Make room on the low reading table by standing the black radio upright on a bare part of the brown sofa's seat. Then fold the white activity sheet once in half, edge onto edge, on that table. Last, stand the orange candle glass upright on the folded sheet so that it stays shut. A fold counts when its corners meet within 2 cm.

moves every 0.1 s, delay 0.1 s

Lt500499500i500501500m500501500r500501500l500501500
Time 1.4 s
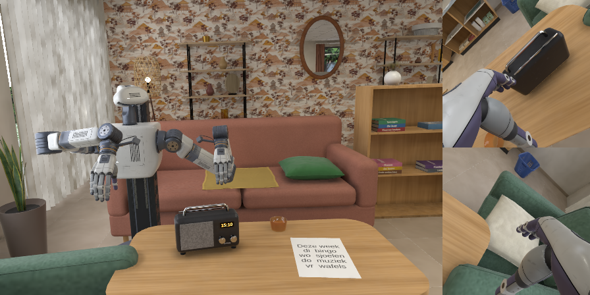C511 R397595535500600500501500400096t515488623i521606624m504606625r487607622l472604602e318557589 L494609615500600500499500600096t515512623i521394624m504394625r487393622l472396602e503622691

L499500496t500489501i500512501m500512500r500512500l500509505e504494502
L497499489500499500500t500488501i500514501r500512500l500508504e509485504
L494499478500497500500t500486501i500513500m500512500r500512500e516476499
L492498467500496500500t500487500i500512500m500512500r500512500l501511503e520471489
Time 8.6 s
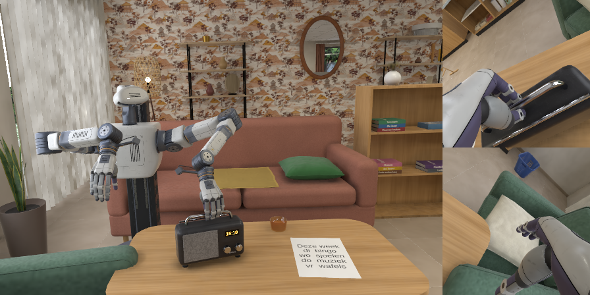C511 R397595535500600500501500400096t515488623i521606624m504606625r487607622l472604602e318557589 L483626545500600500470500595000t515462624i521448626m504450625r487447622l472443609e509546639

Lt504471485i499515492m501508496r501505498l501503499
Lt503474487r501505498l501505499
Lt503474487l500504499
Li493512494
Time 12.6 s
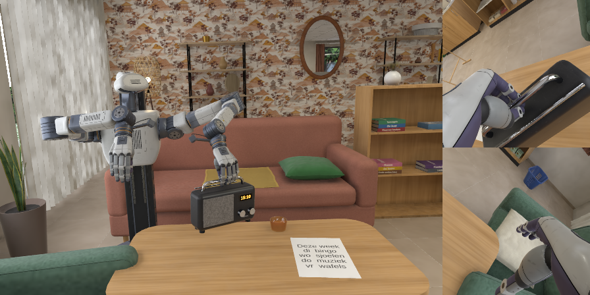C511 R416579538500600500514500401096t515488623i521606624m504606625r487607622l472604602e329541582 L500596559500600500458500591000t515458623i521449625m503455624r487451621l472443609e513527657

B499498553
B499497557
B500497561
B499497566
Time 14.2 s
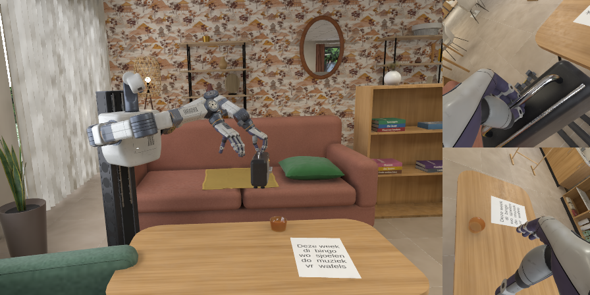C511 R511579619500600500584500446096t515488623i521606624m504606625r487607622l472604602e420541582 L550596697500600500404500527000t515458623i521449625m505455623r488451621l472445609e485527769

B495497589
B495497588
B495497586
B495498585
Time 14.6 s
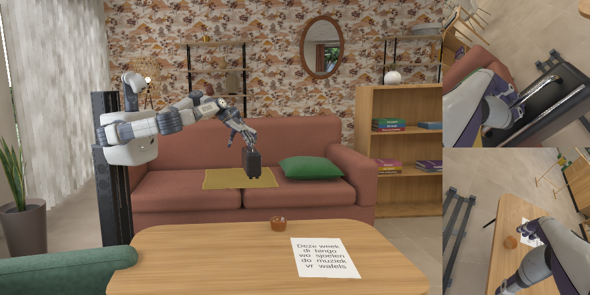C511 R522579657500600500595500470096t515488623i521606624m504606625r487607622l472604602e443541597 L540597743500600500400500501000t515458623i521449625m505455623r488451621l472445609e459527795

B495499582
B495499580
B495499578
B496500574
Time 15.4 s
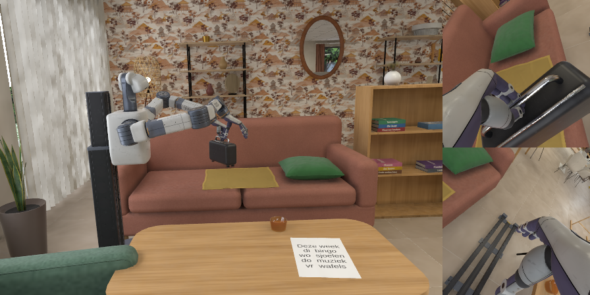C511 R518579727500600500599500514096t515488623i521606624m504606625r487607622l472604602e473541639 L496596811500600500409500458000t515458623i521449625m505455623r488451621l472445609e400527824

B497500555
Lt501476489r501504498l501501500 B498501550
B498501544
B498500539
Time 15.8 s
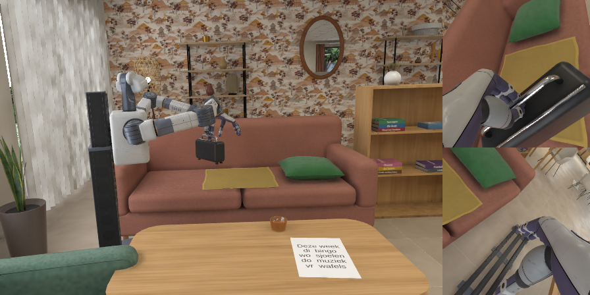C511 R509579750500600500596500529096t515488623i521606624m504606625r487607622l472604602e478541658 L475596831500600500417500444000t516458623i521449625m505455623r488451621l473445609e376527828

B499500534
B499501528
Lr500502499l500501500 B499500523
B499500518
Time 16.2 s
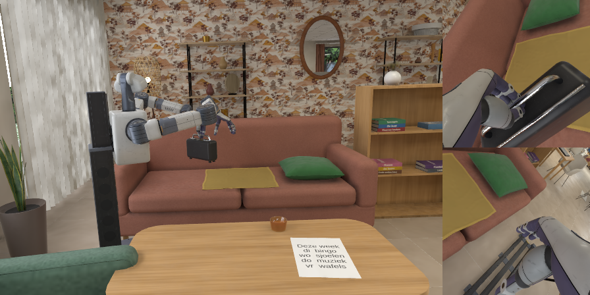C511 R502579763500600500593500538096t515488623i521606624m504606625r487607622l472604602e481541669 L460596840500600500423500437000t516458623i521449625m505455623r488451621l473445609e361527828

B500500512
hold
Lt500476489r500503499l501502499
hold
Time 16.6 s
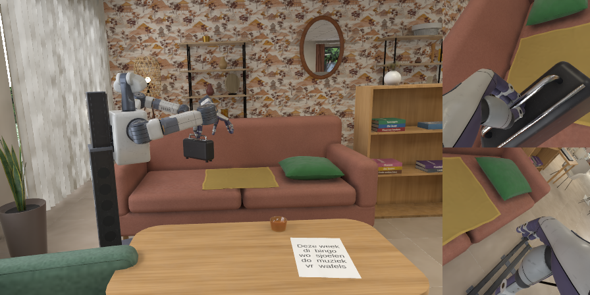C511 R500579767500600500591500541096t515488623i521606624m504606625r487607622l472604602e481541674 L456596843500600500425500434000t516458623i521449625m505455623r488451621l473446609e356527828

hold
hold
L492499500500502500500r501504498l501500500
L482503500500504500500
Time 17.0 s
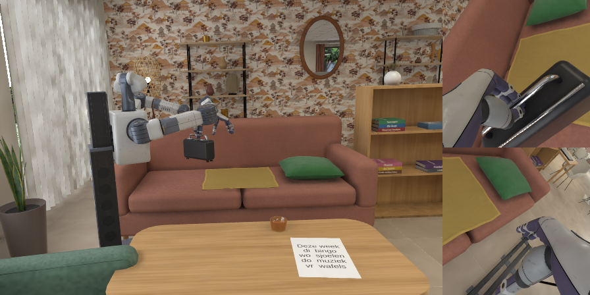C511 R500579767500600500591500540096t515488623i521606624m504606625r487607622l472604602e481541674 L456596843500600500424500435000t516458623i521449625m505455623r487452621l473447609e356527828

L468509501500507500500
L457513503501510500500
L449516503501512500500
L447518502500513500500
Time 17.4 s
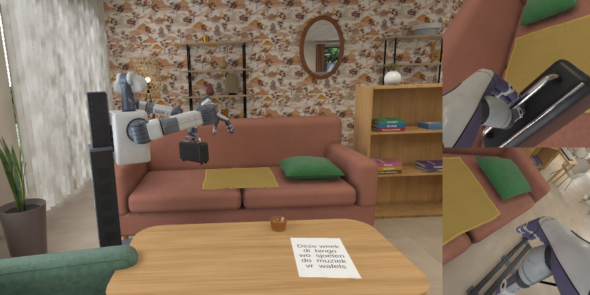C511 R500579767500600500591500541096t515488623i521606624m504606625r487607622l472604602e481541674 L443601844500600500418500442000t516458623i521449625m505455623r488452621l474446609e344535829

L447519501500513500500e443600484
L448519502500514500500e453601473
L446520503500514501500
L445522503500514501500
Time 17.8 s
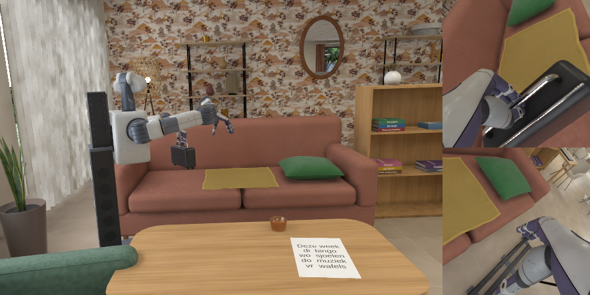C511 R500579767500600500591500540096t515488623i521606624m504606625r487607622l472604602e481541673 L423610846501600500409501458000t516458623i521449625m505455623r488452621l474446609e321570825

L451526502501513501500
L460530502501512501500
L472533501501508501500e483520476
L481534501e488514481
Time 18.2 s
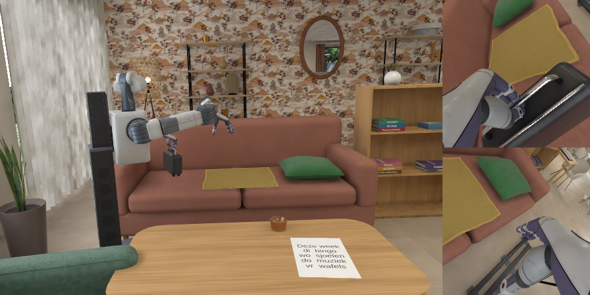C511 R499579767500600500591500541096t515488623i521606624m504606625r487607622l472604602e481541674 L405622847500600500404500473000t516458623i521449625m505455623r488452621l474446609e310592811

L489535500e492511486
L495535500500500500500e496510489
L498529499e498507493
L500520499e500505496
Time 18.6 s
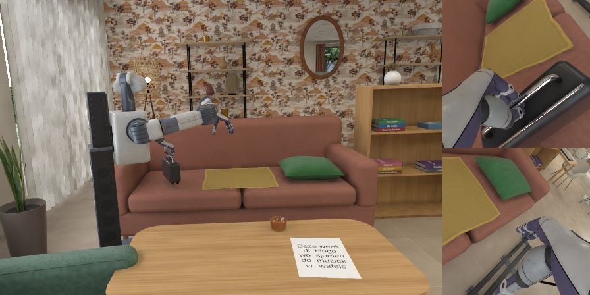C511 R500579767500600500591500540096t515488623i521606624m504606625r487607622l472604602e481541674 L401637848500600500403500475000t516458623i521449625m505455623r488452621l474446609e307597804

L500512499m500509493l499500500e500504498
L500509499e500503498
L500504500e500501499
hold
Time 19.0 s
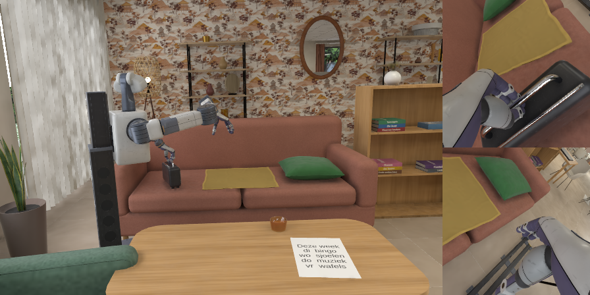C511 R500579767500600500591500540096t515488623i521606624m504606625r487607622l472604602e481541674 L401643848500600500403500475000t516458623i521449625m505456623r488452621l473446609e307599803

hold
hold
R499504493 L499500500t500485495i499510496m500506497r500502499
R499510485 Lt500498499i500502499m500501499r500501500
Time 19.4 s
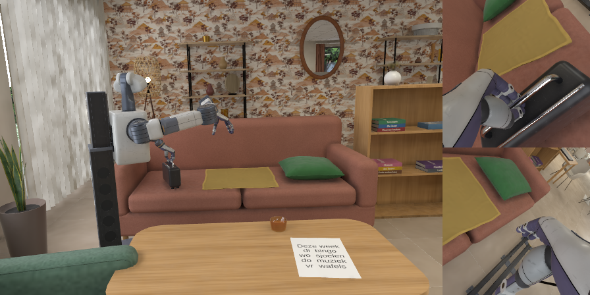C511 R500579767500600500591500541096t515488623i521606624m504606625r487607622l472604602e481541674 L402644848500600500403500475000t516458623i521449625m505456622r488452621l473446609e307599803

R499519474 L499499500t500502500i500498500m500498500r500498500l500498500
R498525466 Lt499504500i500497500m500496500r500496500
R497531459 Lt499508500i500491501m500488501r499489500l500492500
R496533455 L499499499t499521501i500483500m500476502r500473500l499485501
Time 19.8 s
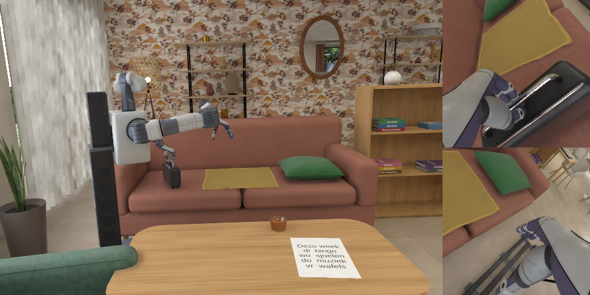C511 R499586757500600500591500540096t515488623i521606624m504606625r487607622l472604602e484544665 L402644848500600500403500475000t516461624i521445625m505451623r487449621l473444609e307599803

R497534453 Lt499530501i499473499m500464501r500467500l498475501
R497535453 Lt500527500i499472499m500471500r501477501l498474500
R497535453 L500500500i500482500m499484500r501486500l500483499
R497536453 Lm499493500r500493500l502493499
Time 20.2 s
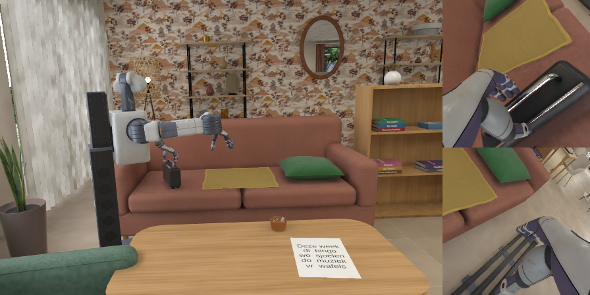C511 R497600739500600500591500540096t515488623i521606624m504606625r487607622l472604602e487550648 L401643848500600500403500475062t515492625i521415625m505415625r487416622l471415610e307599803

R497535453 Ll502497499
R497535454 L500498500l501497499
R497533456 L500492500
R497530460 L500485499
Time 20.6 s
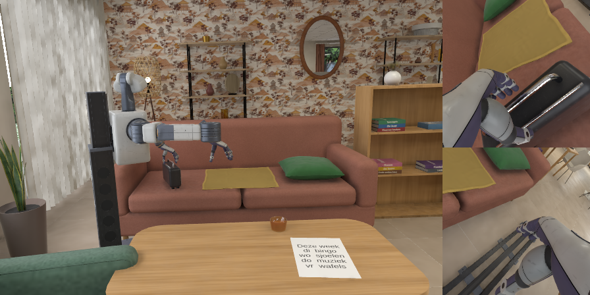C511 R495613721500600500591500541096t515488623i521606624m504606625r487607622l472604602e486557630 L401643848500600500403500475070t515496624i521411626m504411625r487410622l473409609e307599803

R498523469 L500478499
R498516478 L500473499
R500508489 L503465498
L508459493
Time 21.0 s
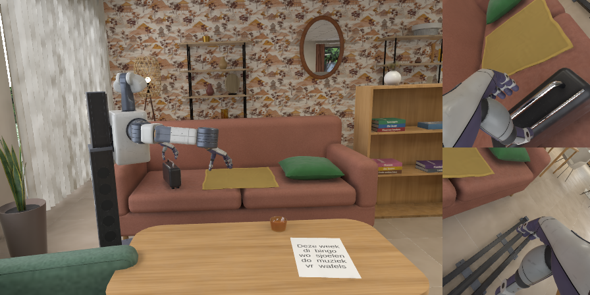C511 R494621710500600500591500541096t515488623i521606624m504606625r487607622l472604602e483562618 L401634847500600500403500475070t515496624i521411626m504411625r487410622l473408608e307597804

L521465481
R500500500 L533477470500501500500
L541490462e515481523
L543496460500501500500e519475527
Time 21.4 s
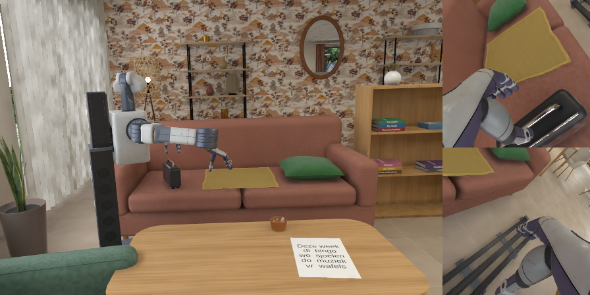C511 R494622709500600500591500540096t515488623i521606624m504606625r487607622l472604602e482562617 L410622839500600501403500475070t515496624i521411626m504411625r487410622l473408608e309593809

L545500458499501500500
L544500459
L536500466500501499500
L526500475500501499500e524469520
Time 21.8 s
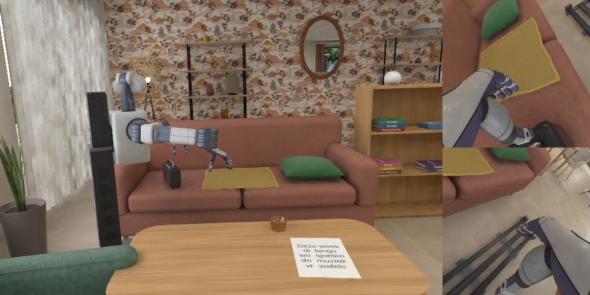C511 R494622709500600500591500540096t515488623i521606624m504606625r487607622l472604602e482562617 L426622823499600500403499476070t515496624i521411626m504411625r487410622l473408608e319581821

L520500480e522497510
L520500482e523526503
L527501475e534552497
L537500467500501500500
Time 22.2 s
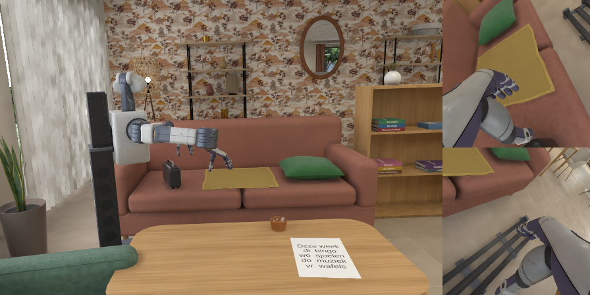C511 R494622709500600500591500540096t515488623i521606624m504606625r487607622l472604602e482562617 L434622815500600500403500477070t515496624i521411626m504411625r487410622l473408608e328577826

L543499460
L545499458500501500500
L543499460500501500500
L540499463
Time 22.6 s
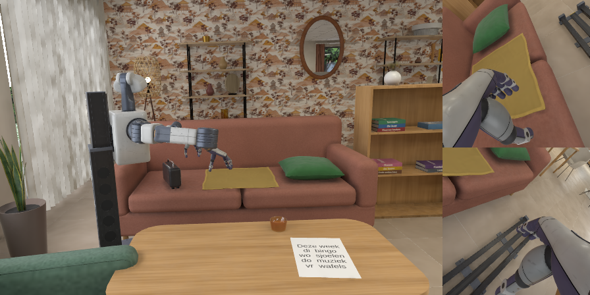C511 R494622709500600500591500540096t515488623i521606624m504606625r487607622l472604602e482562617 L450622800500600500402500478070t515496624i521411626m504411625r487410622l473408608e349598822

L532499470500501500500
L523500478
L513500487
L506500494
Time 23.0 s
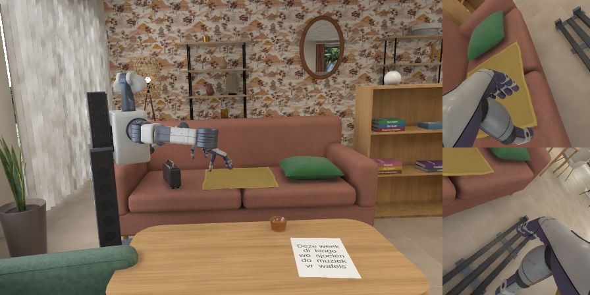C511 R494622709500600500591500540096t515488623i521606624m504606625r487607622l472604602e482562617 L461622789499600500402500479070t515496624i521411626m504411625r487410622l473408608e368606817

hold
L500500501
hold
hold
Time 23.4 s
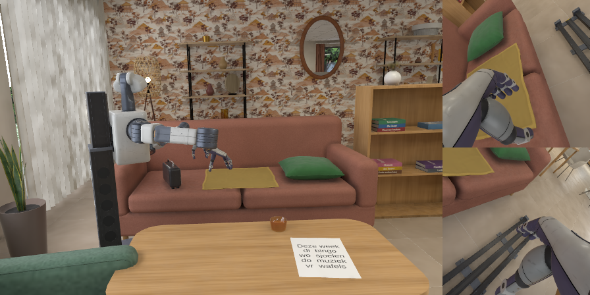C511 R494622709500600500591500540096t515488623i521606624m504606625r487607622l472604602e482562617 L462622788500600500402500479070t515496624i521411626m504411625r487410622l473408608e370607816

hold
B501500498
B504499493
B507497485
